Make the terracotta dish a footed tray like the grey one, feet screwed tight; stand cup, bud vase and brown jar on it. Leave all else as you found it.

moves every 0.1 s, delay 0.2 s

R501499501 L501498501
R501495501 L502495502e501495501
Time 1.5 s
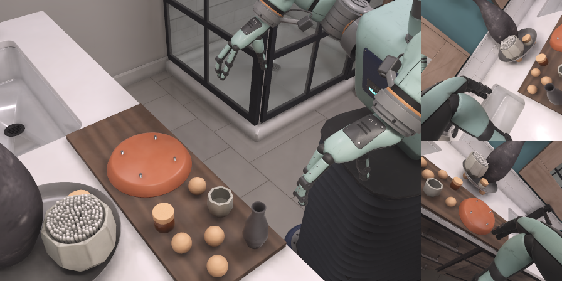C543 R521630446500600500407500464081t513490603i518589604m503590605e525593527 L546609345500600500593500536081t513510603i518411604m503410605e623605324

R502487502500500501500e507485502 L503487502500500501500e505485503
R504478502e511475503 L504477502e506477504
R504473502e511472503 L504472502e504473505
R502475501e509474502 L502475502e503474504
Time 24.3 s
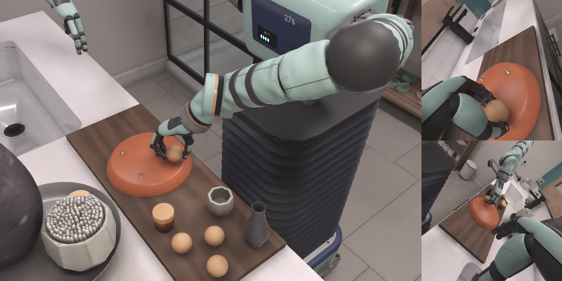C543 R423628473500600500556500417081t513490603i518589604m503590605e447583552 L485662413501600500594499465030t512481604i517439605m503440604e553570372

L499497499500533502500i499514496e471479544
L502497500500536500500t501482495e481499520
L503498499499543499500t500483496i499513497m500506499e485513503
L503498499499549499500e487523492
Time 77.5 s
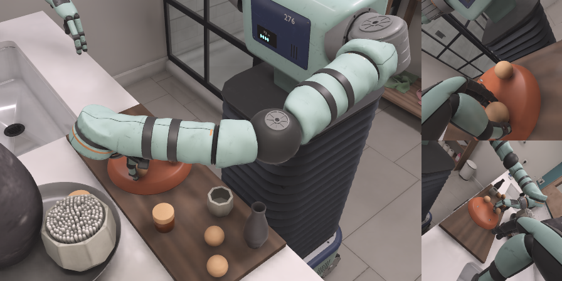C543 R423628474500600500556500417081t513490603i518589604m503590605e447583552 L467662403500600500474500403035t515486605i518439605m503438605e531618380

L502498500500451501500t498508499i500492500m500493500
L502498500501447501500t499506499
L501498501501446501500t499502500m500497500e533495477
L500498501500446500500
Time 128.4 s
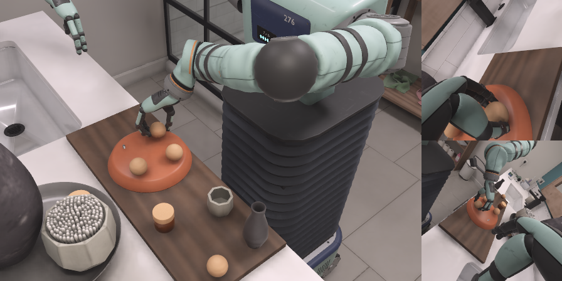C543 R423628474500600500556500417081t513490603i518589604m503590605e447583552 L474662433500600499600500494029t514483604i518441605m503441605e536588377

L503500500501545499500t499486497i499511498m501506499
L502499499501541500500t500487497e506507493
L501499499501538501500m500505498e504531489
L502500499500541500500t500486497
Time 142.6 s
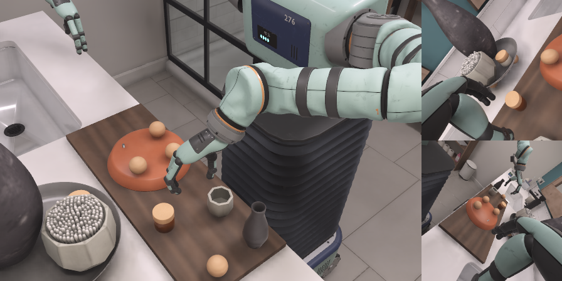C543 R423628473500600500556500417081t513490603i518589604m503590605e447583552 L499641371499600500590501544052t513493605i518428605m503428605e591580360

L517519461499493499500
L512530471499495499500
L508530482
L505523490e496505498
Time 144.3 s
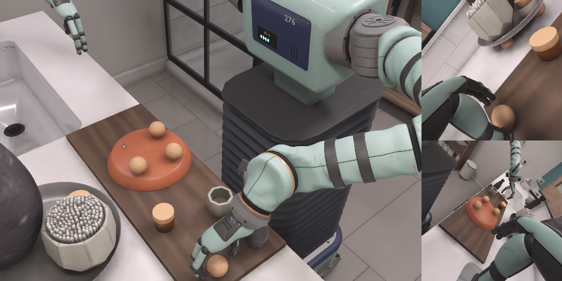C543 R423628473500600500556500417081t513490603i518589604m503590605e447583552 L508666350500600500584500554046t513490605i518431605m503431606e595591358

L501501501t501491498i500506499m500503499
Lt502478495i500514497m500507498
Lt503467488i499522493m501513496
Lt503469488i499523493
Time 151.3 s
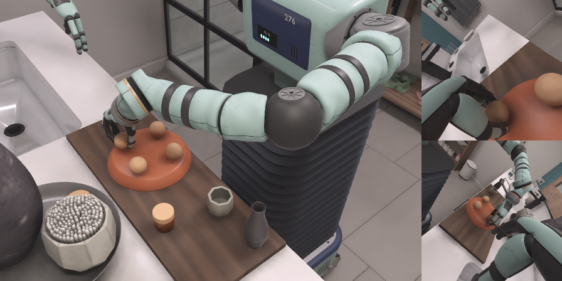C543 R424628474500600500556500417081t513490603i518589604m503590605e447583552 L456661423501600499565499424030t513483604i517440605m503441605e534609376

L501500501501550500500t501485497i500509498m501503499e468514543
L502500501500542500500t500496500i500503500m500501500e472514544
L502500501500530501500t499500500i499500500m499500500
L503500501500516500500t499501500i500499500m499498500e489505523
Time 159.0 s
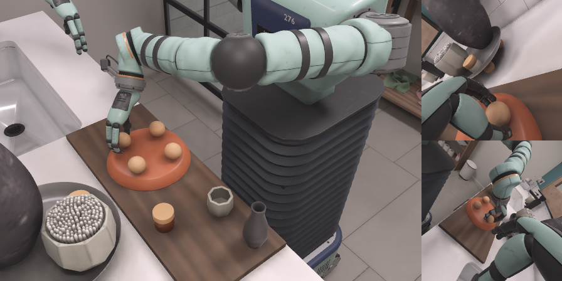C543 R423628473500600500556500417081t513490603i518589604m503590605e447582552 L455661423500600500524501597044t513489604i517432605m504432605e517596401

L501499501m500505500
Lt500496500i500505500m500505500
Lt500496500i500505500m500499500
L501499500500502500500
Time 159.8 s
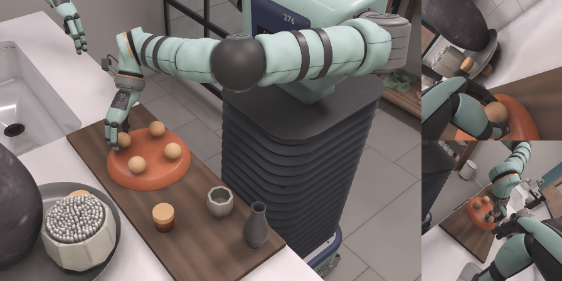C543 R423628474500600500556500417081t513490603i518589604m503590605e447582552 L454661424500600500537501593032t513483604i517439605m504438605e519598396

L503499500500551500500t501475492i499517495m500509498
L503499500500551500500t502472490i499518494m500510497
L502499500500551500500t502470489i499519494
L502499500500551500500t502473490i499518494
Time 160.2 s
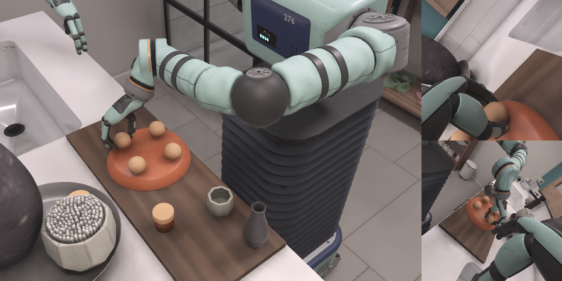C543 R423628473500600500556500417081t513490603i518589604m503590605e447582552 L455661424500600500588500547029t514481604i518440605m503439605e529607380

L503499500501552500500t501474491i499516495m501509497
L502499500501552500500t501477493i500515496m501508498
L502499499501551500500t501479494i500514496
L502499499501551500500t500480494i500513496m500507498
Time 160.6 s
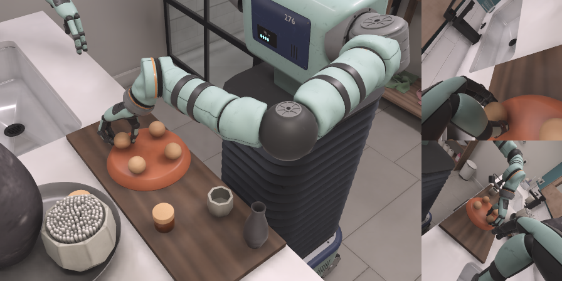C543 R423628473500600500556500417081t513490603i518589604m503590605e447582552 L456662424501600499592499462029t514481604i517440605m503439605e537612373

L502499500501551500500t500482495i499512497
L502499500501551500500t500482495i500511497m500506498
L502499500501552500500
L502498500500551500500t500485496i500509498m501505499
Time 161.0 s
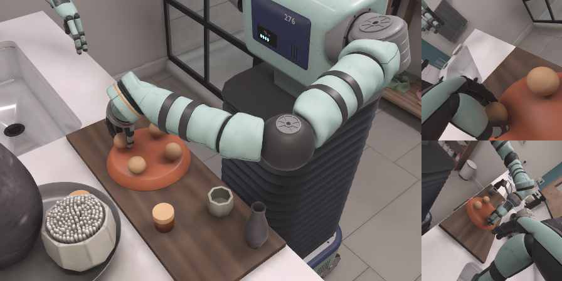C543 R423628474500600500556500417081t513490603i518589604m503590605e448582552 L456662424500600499548499412029t514482604i517440605m503439605e532619379

L502498501500542500500t500495499i499503499m500502499
L502498501500531500500t500501500i499500500m500499500
L502498501500517499500t500501500i500498500e485499527
L502498501499503499500t499501500i500498500m500498500
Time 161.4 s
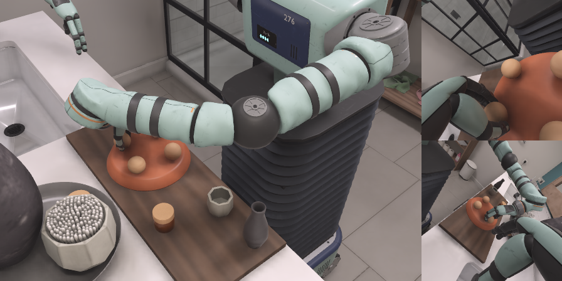C543 R423628474500600500556500417081t513490603i518589604m503590605e448582552 L456662423499600500482500402031t514483604i518440605m503439605e520617394

L502498501499481500500t499501500i500498500m500497500
L502498501500462500500t499505500i500494500m500494500
L502498500501452500500t499508500i500493500m500493500
L501498500500447500500t499506500
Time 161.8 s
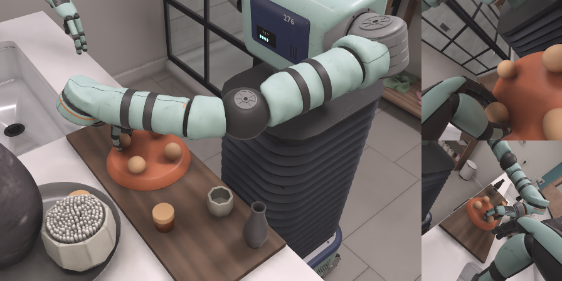C543 R423628474500600500556500417081t513490603i518589604m503590605e447583552 L456662424500600499502499400038t514486604i517436605m503435605e525621388

L501498501500446501500t499503500i500497500
L501499501501446501500
L501498501501447501500
L501498501501447501500i500499500
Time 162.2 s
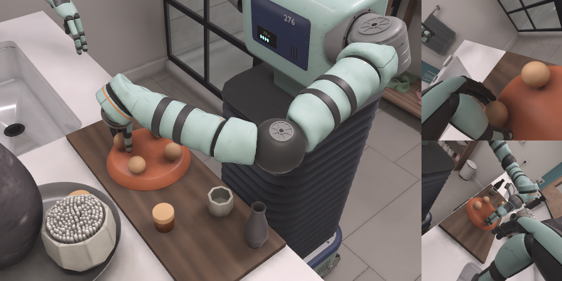C543 R423628474500600500556500417081t513490603i518589604m503590605e448583552 L456662423500600498567498426049t513492604i517431605m503430605e537619375

L500498500501447501500
L500498500501447501500
L500498500500446500500
L500498499500445500500
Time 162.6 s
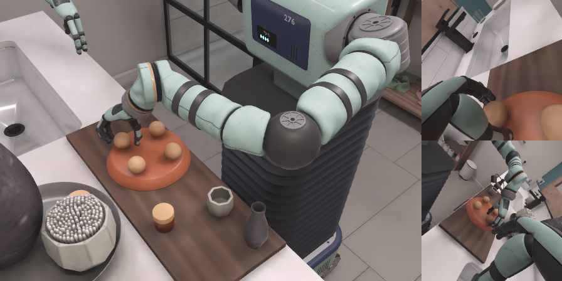C543 R423628474500600500556500417081t513490603i518589604m503590605e447583552 L455662424500600500600500497050t513492604i517430605m503430605e535612375

L500498499500446500500
L501497499499447500500t500497500i500502500m500502500
L501497499499449500500t500493500i500505500
L501498499499454500500t500497500i500502500
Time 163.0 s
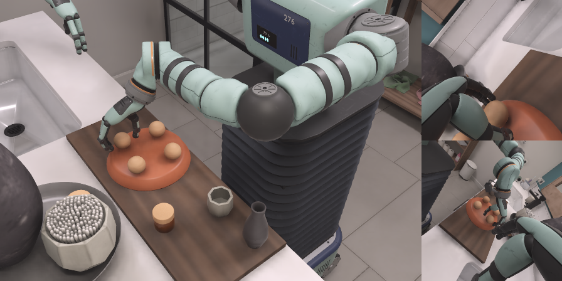C543 R423628474500600500556500417081t513490603i518589604m503590605e447583552 L455662424500600501571499571049t513492604i517430605m503430605e523605389

L502498499499472500500t500493499i500505500m500503500
Lt500501500i500499500m500501500
hold
hold
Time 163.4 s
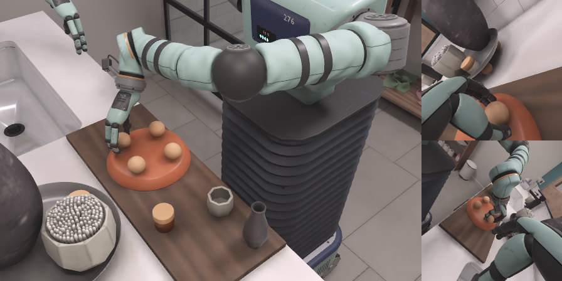C543 R423628474500600500556500417081t513490603i518589604m503590605e447583552 L455661423499600500524500597039t513486604i517435605m503433605e517600399

hold
L501498501
Lt500495500i500505500m500504500
L501498501
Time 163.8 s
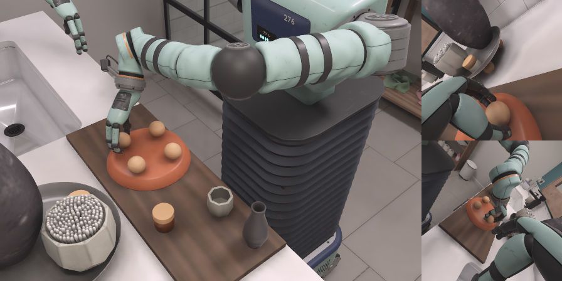C543 R423628473500600500556500417081t513490603i518589604m503590605e447583552 L455661423499600500524500597043t513488604i517432605m503433605e517600399

Lm500504500
L501499500t500496500i500504500m500504500
Lt500501500i500504500m500504500
Li500499500m500504500
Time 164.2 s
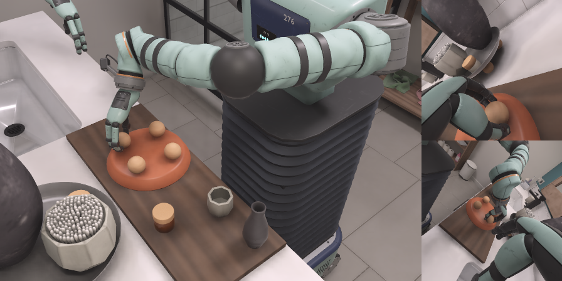C543 R423628474500600500556500417081t513490603i518589604m503590605e447583552 L455661423500600500524500597035t513484605i517437605m503437605e517600400

L501499500500506500500t500493499i500503500m500501500
L502499501500518500500t502479495i500512497m500505498
L502499501500531500500t503469490i500519495m501509497
L502499500501542500500m501510497
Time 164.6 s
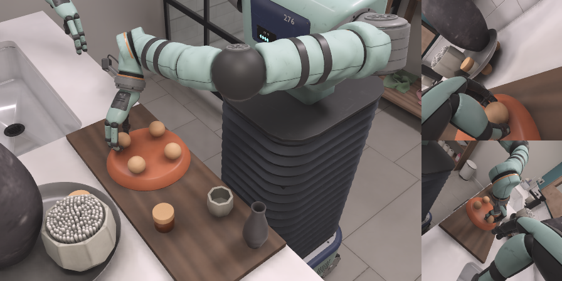C543 R423628474500600500556500417081t513490603i518589604m503590605e447583552 L455661424500600500537501593032t513483604i518439605m503439605e518601397

L502498500501548500500t502470489i499521493m501512496
L502499500500551500500t503467488i498522493m500513496
L503499500500552500500t502469488i498521493m500512496
L503499500500552500500t502470489i499519494m500511497
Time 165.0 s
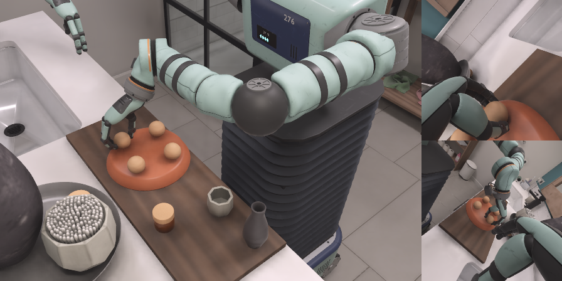C543 R423628473500600500556500417081t513490603i518589604m503590605e447583552 L455662424501600500592500539029t514482604i517440605m503439605e528610382

L503499500500551500500t501473491i500518495m501510497
L503499500501551500500t501475492i500516495m501509497
L503499500501551500500t501478493i500515496
L503499499501551500500t501480495i500513497m501508498
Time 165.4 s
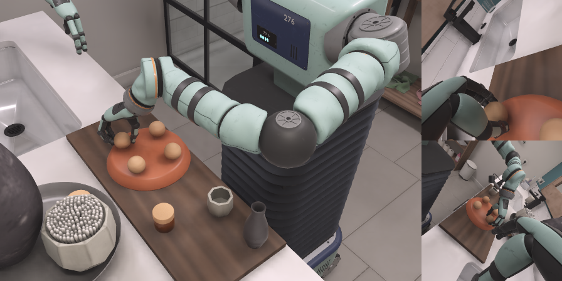C543 R423628474500600500556500417081t513490603i518589604m503590605e447583552 L455662424501600499596499471030t513482604i518440605m503439605e537616374

L502499499501552500500t501482495i500512497
L502499500501552500500i499512497
L503499500500551500500m500507498
L503499500500552500500t501478494i499514497m500509498
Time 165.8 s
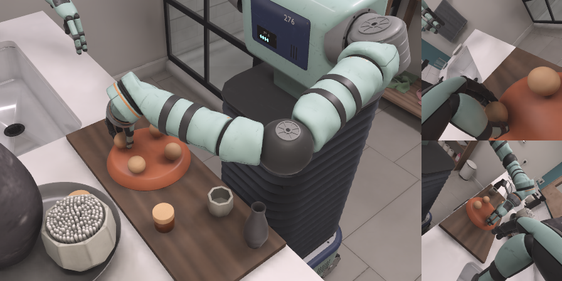C543 R423628474500600500556500417081t513490603i518589604m503590605e447583552 L456662424500600500539500408030t513482604i518440605m504439605e533621378

L502498500500547500500t501489498i500507499m500504499
L502498500500537500500t501500500i501500500m501500500
L502498500499523500500t500501500i500499500m500499500
L502498500499510500500t500501500i500498500m500498500
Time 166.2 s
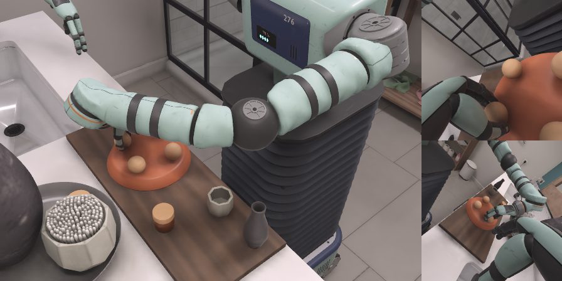C543 R423628474500600500556500417081t513490603i518589604m503590605e448583552 L456662423500600501481501402032t513483604i518439605m503439605e521619393

L502498500499492500500t499501500i500498500m500497500
L501498500499471500500t499502500i500497500m500497500
L501499500499456500500t499507500i500492500m500492500
L502499500500449500500i500494500m500494500e532505460
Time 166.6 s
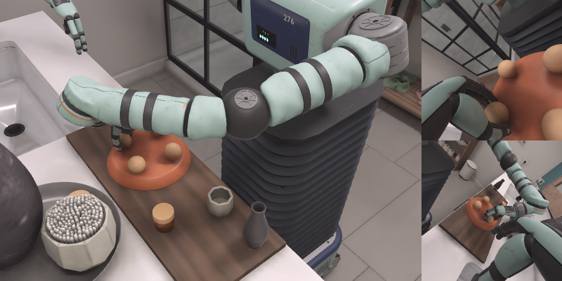C543 R423628474500600500556500417081t513490603i518589604m503590605e447583552 L456661424500600499501499400038t513486605i518436605m504435605e523620391

L502498500500446501500t500504500
L501498501500446501500i499498500
L501498501501446501500
L500498501501447501500
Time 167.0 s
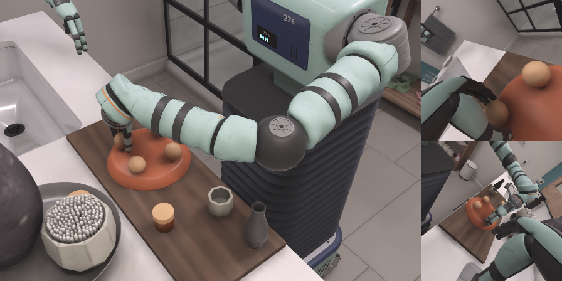C543 R423628474500600500556500417081t513490603i518589604m503590605e448583552 L456662424501600498574498433049t512492605i518430605m504430605e536618375

L501498501501447501500
L501498500501446501500
L500498499500446501500
L500498499500446501500
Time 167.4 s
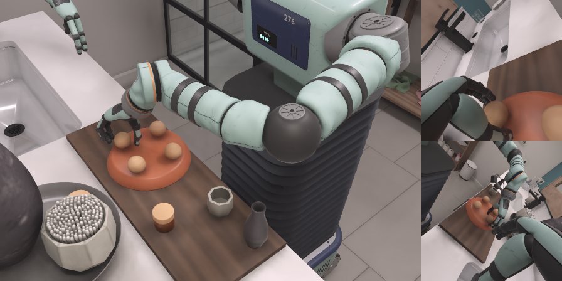C543 R423628474500600500556500417081t513490603i518589604m503590605e447583552 L456662424501600500600499497049t513492605i517430605m504430605e535609375

L500498500500446500500
L500498500500446500500
L501498499499447500500t500497500i500502500m500501500
L502498499499450499500t501488499i500507500m500504500
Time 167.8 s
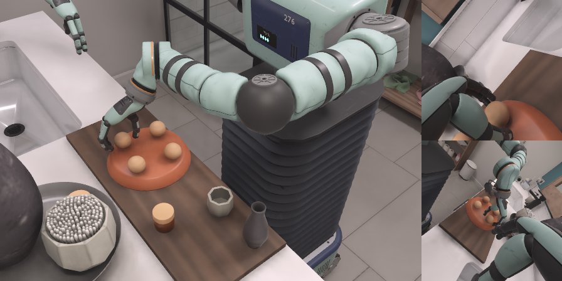C543 R423628474500600500556500417081t513490603i518589604m503590605e447583552 L455662424499600501570500571049t513492605i517430605m504430605e524602387

L502497499499463499500t500497500i500502500m500501500
L502497500499483500500t501488498i500508499m500506499
Lt500504500i500498500m500501500
Lm500499500
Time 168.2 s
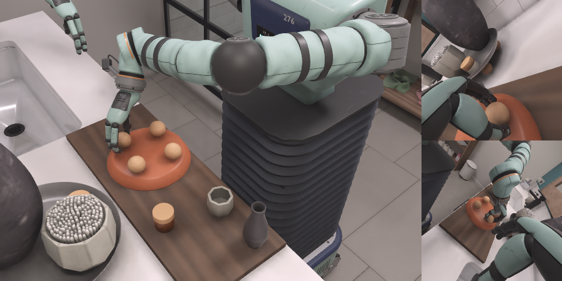C543 R423628474500600500556500417081t513490603i518589604m503590605e447583552 L455661424499600500524500597036t513484604i517436605m504434605e517597400

Lt500507500
Lt500503500
Lt500497500i500503500m500503500
L501499500t500494500i500505500m500505500
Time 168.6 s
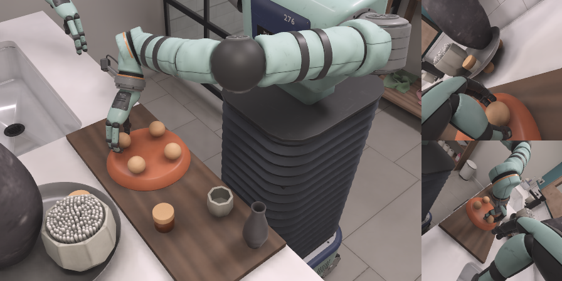C543 R423628473500600500556500417081t513490603i518589604m503590605e447583552 L455661423500600500524501597045t513490604i517432605m504432605e517597401

Li500505500
Lt500495500i500505500m500505500
L501499500t500496500i500505500m500505500
Lt500501500i500502500m500502500
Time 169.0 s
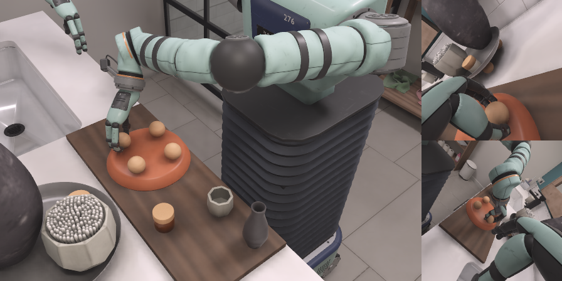C543 R423628474500600500556500417081t513490603i518589604m503590605e447583552 L455661423500600500524501597033t513485604i517439606m504439605e517597401

L502499500500501500500t501488498i500508498m500502499
L502499500500511500500t502474493i500516496m500506498
L502499501500524500500t504466487i499522492m500510496
L502499501501538500500t503467488
L502499501501547500500t503467488i499524492m501512497
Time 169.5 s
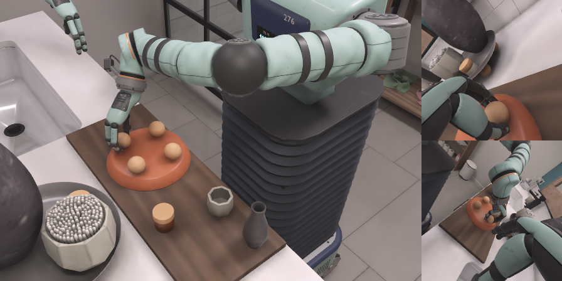C543 R423628474500600500556500417081t513490603i518589604m503590605e447583552 L455662424500600499542501591030t513482604i517439605m503440605e519599396

L503499500500550500500t503468488
L503499500500551500500t502470489i501522493m501510497
L503499501500551500500t501474491i501519494m500509497
L503499501501551500500t500477493i501517496m500507498
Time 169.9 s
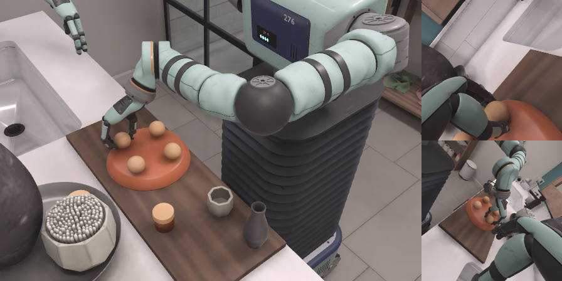C543 R423628473500600500556500417081t513490603i518589604m503590605e447583552 L455662424500600500592500539030t514482604i516440605m503440605e530608380

L504499501501552500500t500480494i500515496
L504499500501552500500t500482495i500514496m501506498
L503499499501551500500t500484496i499513497
L502499499500551500500
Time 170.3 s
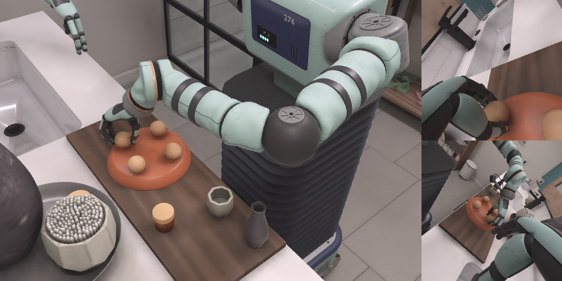C543 R423628474500600500556500417081t513490603i518589604m503590605e448583552 L456662424500600499592500462030t513482604i518439605m503440605e538613373

L502499499500551500500t500481495i499514496
L503499499501551499500t501478494i500516496m500507498
L503499499501552499500t501476493i500517495m500508498
L502499499500550500500t501481495i500514496m500506498
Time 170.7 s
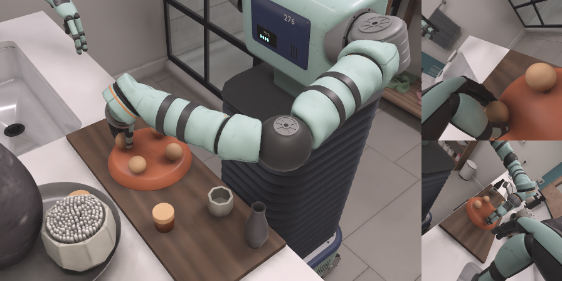C543 R423628474500600500556500417081t513490603i518589604m503590605e447583552 L456662424500600499539499408030t512482604i518440605m503440605e532619379

L502499499500541500500t501494499i499505499m500502499
L502498499500531500500t500501500i499499500m500499500e477496537
L501498500499517500500t500501500i499499500m500499500
L501499500499502500500t500502500i500498500m500498500
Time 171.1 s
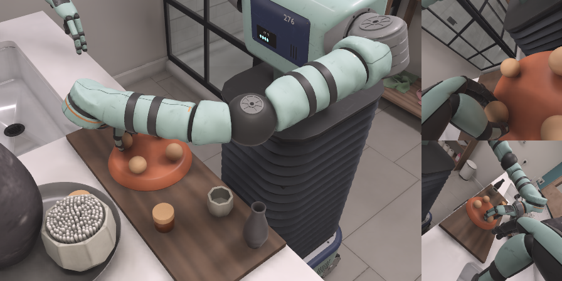C543 R423628474500600500556500417081t513490603i518589604m503590605e447583552 L456662423500600501477501403032t513484604i518438605m503439605e520618394

L501498500499481500500t500502500i500498500m500497500
L501498500499462500500t500505500i500494500m500494500
L502498500500451500500t500507500i500493500m500493500
L502498500500447501500t500505500
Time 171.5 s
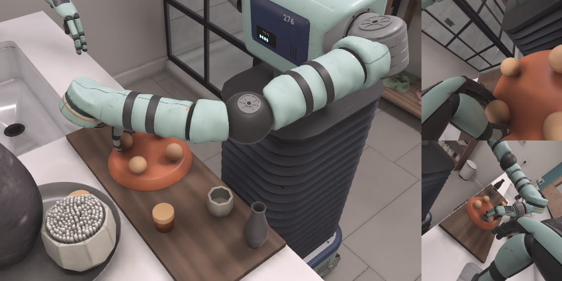C543 R423628473500600500556500417081t513490603i518589604m503590605e447583552 L456662423500600499511499401041t513488604i517434605m503434605e525620388

L501499501500446501500
L501499501501446501500
L501498501501446501500e513486486
L501498501501447501500
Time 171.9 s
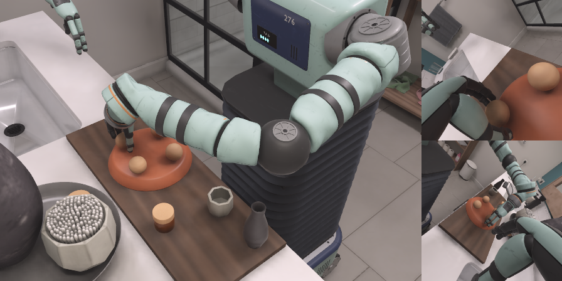C543 R423628474500600500556500417081t513490603i518589604m503590605e448583552 L456662423501600499580499440049t513491604i518430605m503430605e537619375

L501498501501447501500
L501498500501446501500
L500498500500446501500
L500498500500446500500
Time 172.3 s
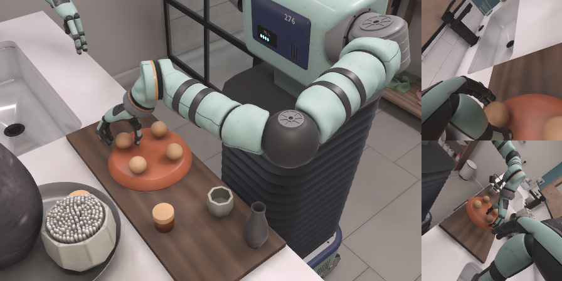C543 R423628474500600500556500417081t513490603i518589604m503590605e447582552 L455662424500600500598500518049t513491604i518430605m503430605e535613375

L500498499500446500500
L501498499499446500500t500498500i500503500m500502500
L502498499499449500500t500494500
L502497499499455500500t500498500i500502500
